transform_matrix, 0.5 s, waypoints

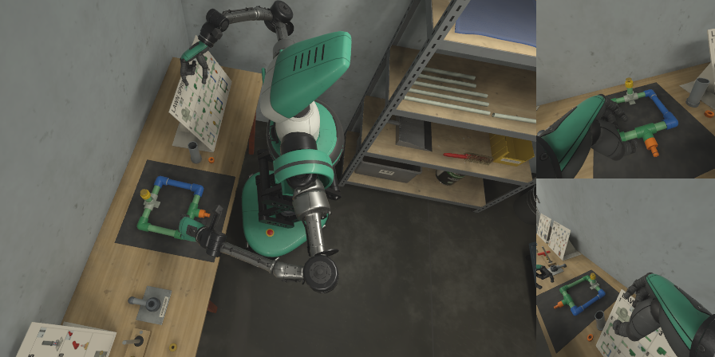R 387 -202 362, -2 53 -85, 98 16 7, 29, tips 15 16 124, 15 77 126, 7 44 74, -10 40 66, -21 39 60. L 414 250 149, -5 -51 -86, -96 25 -9, 23, tips 15 -20 125, 15 -73 126, 6 -43 74, -10 -40 66, -21 -39 59. Base. Camera 254 639 1305, -10 -42 -90, -99 9 7
right matrix: -0.175 0.984 -0.024 0.387 0.833 0.161 0.529 -0.202 0.524 0.072 -0.848 0.362; gripper: 0.029; thumb: 0.015 0.016 0.124; index: 0.015 0.077 0.126; middle: 0.007 0.044 0.074; ring: -0.010 0.040 0.066; little: -0.021 0.039 0.060
left matrix: -0.258 -0.965 -0.050 0.414 -0.825 0.247 -0.509 0.250 0.503 -0.090 -0.859 0.149; gripper: 0.023; thumb: 0.015 -0.020 0.125; index: 0.015 -0.073 0.126; middle: 0.006 -0.043 0.074; ring: -0.010 -0.040 0.066; little: -0.021 -0.039 0.059
base: 0.000 0.000 0.000

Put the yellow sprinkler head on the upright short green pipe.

right matrix: -0.255 0.965 -0.059 0.352 0.827 0.250 0.504 -0.249 0.501 0.080 -0.862 0.256; thumb: 0.015 0.017 0.124; little: -0.022 0.039 0.059
left matrix: -0.260 -0.964 -0.054 0.414 -0.828 0.251 -0.501 0.251 0.497 -0.086 -0.863 0.149; gripper: 0.022; little: -0.022 -0.039 0.059
